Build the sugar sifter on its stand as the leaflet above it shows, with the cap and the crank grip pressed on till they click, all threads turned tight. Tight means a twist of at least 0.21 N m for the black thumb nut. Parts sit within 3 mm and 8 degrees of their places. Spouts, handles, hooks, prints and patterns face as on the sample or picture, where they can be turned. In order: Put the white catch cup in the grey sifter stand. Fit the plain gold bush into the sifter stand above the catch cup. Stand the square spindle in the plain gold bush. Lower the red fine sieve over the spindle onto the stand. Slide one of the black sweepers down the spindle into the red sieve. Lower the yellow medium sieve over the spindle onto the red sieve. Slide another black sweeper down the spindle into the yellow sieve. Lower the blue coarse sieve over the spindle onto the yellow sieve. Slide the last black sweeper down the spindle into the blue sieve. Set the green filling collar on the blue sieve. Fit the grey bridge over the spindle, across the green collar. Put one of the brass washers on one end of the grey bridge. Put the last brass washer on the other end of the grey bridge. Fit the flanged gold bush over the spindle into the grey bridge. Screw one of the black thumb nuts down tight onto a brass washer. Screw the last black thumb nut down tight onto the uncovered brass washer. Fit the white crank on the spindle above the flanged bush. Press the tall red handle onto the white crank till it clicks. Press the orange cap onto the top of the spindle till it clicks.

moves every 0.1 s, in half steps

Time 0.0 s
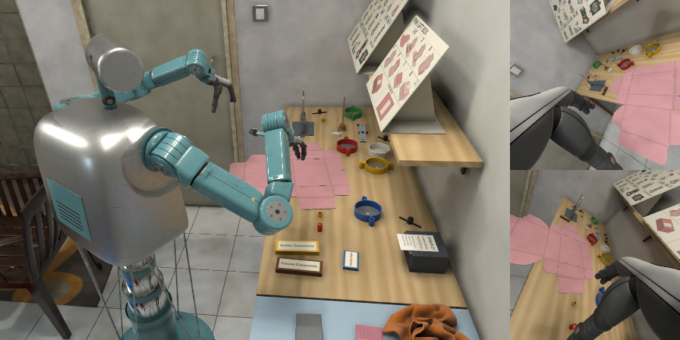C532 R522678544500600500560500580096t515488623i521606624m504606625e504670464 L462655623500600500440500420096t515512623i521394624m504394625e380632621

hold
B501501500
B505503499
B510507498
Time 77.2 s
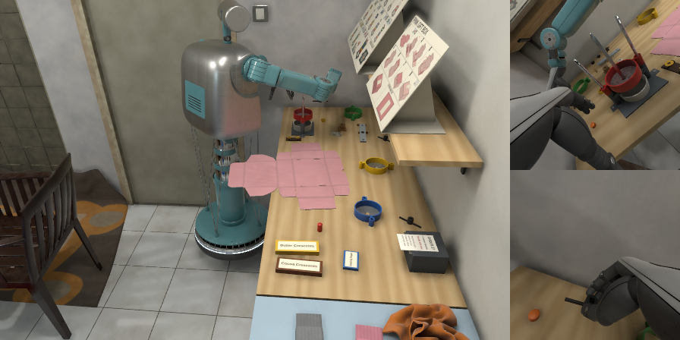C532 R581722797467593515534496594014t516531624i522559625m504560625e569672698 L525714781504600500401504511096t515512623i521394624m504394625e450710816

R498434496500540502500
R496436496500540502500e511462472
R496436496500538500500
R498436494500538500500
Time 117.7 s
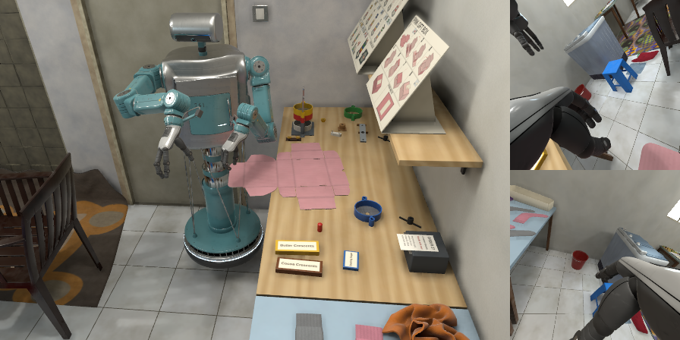C532 R428675540524595481443498418096t515483621i521607623m504611622e373646613 L465715608498600497559504581030t515475625i521431625m504431625e503715676

hold
hold
L514494495e520494493
L533488487e547486484
L559480477e577472475
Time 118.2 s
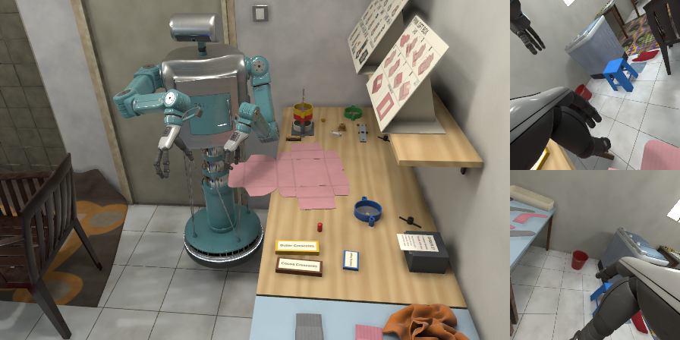C532 R427675540524595481443498418096t515483621i521607623m504611622e373646613 L468713606498600497559504581030t515475625i521431625m504431625e507714674

L581472470e577466475
L598464462
L602462461
L602462461
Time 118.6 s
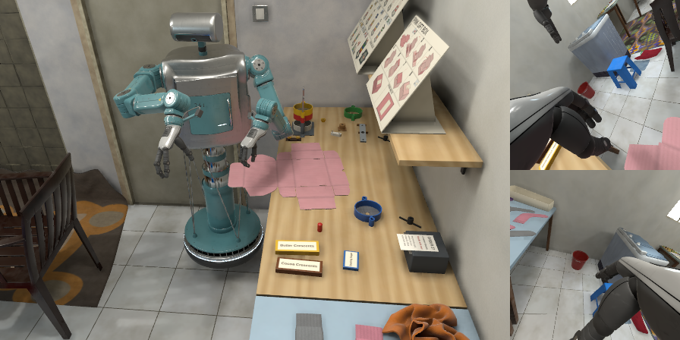C532 R428675541524595481443498418096t515483621i521608623m504611622e373646613 L487707599498600497559504581030t515475625i521431625m504431625e521706669

L604464463
L603468471500496498500
L603476483500492498500
L600492507502484496500
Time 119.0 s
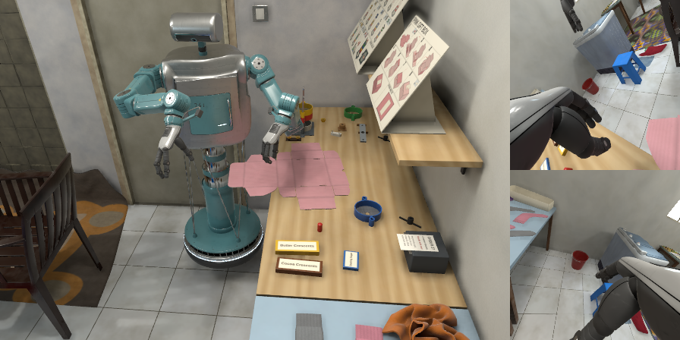C532 R428675540524595481443498418096t515483621i521608623m504611622e373646613 L509700594498600497557503582030t515475625i521431625m504431625e531699666

L599506528502476494500e536504540
L598516546502468492500e534514556
L598520554502466492500e533516566
L598522556504466492500
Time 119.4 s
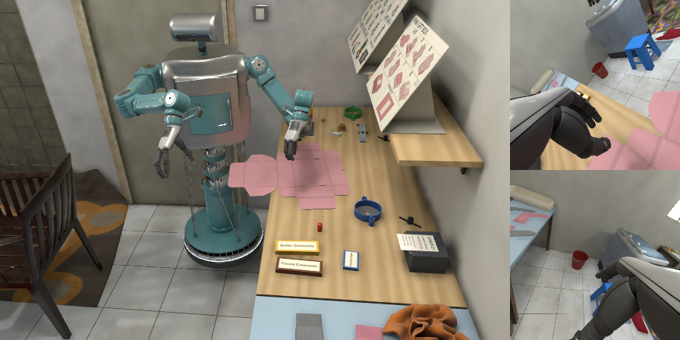C532 R428675540524595481443498418096t515483621i521608623m504611622e373646613 L530703602503600499539500592030t515475625i521431625m504431625e539701677

L598522554504466492500
L598522554504466492500
L598522556502466492500
L598522556502466492500
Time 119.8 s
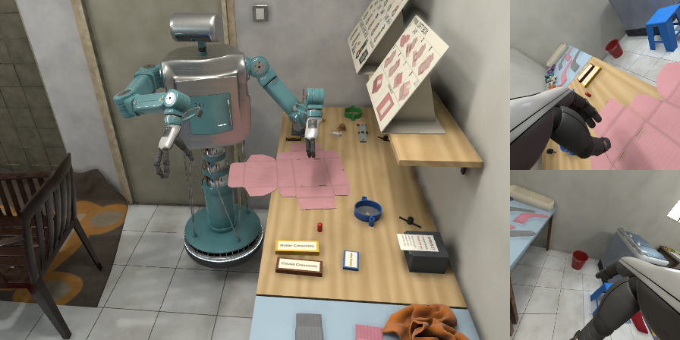C532 R428675540524595481443498418096t515483621i521608623m504611622e373646613 L550707614508600503515496599030t515475625i521431625m504431625e544702691

L600522555504466492500e510504552
L600522555504466494500e506504544
L598522554504464492500
L598524554504464492500
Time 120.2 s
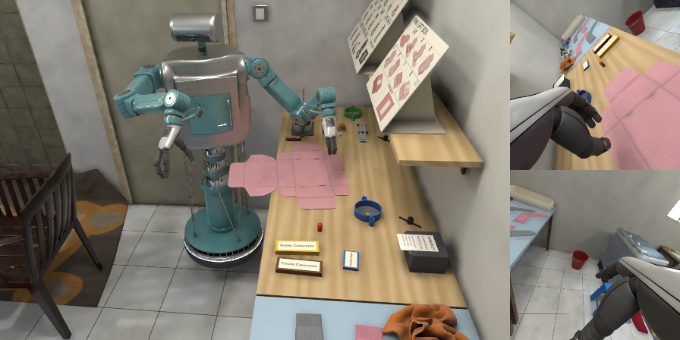C532 R428675540524595481443498418096t515483621i521608623m504611622e373646613 L571712626511599507489494599030t515475625i521431625m504431625e546703702

L598522554504466492500
L600522557504466492500
L600522557504466492500
L598522554502466492500
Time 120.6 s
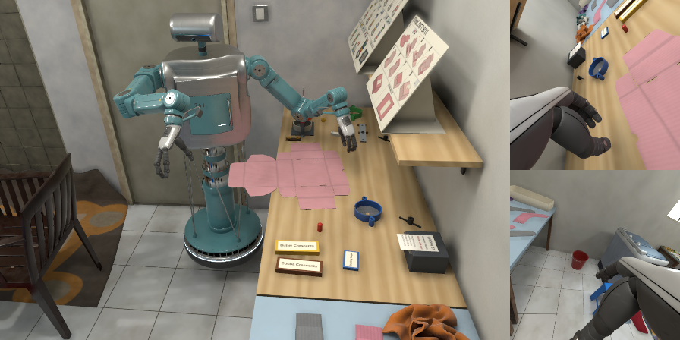C532 R428675540524595481443498418096t515483621i521608623m504611622e373646613 L592716639513598513465492593030t515475625i521431625m504431625e547702709

Ri500503498 L598522554502466492500
L600524555504466492500
L600522555504466492500
L600522555504466490500
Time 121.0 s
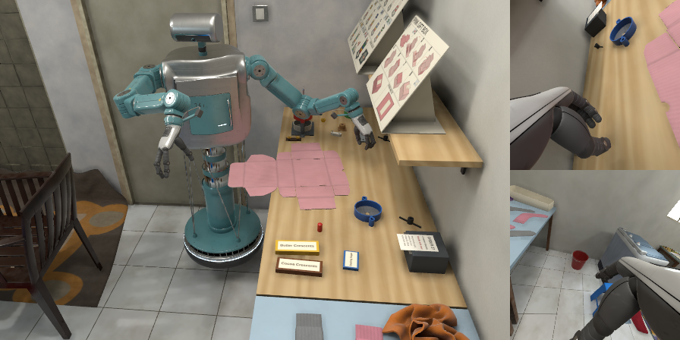C532 R428675540524595481443498418096t515483621i521607624m504611622e373646613 L612721651514597519443492581030t515475625i521431625m504431625e550699711

L598522554504466490500
L598520554502466492500
L594520556502464492500
L581518564504464492500
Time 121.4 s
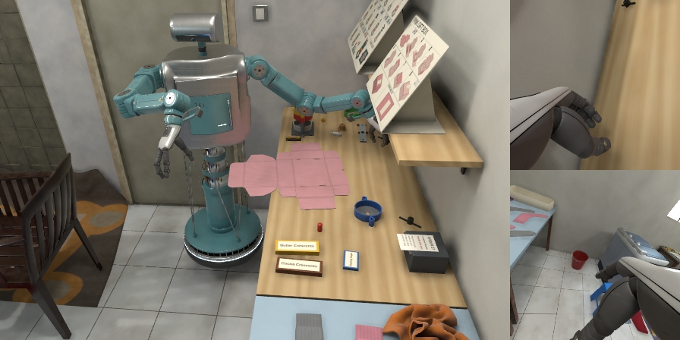C532 R428675540524595481443498418096t515483621i521607624m504611622e373646613 L633726663513596525424494564030t515475625i521431625m504431625e554695710

L565514571504464490500
L549510578502462490500
L540508584504460490500
L536506588504460490500
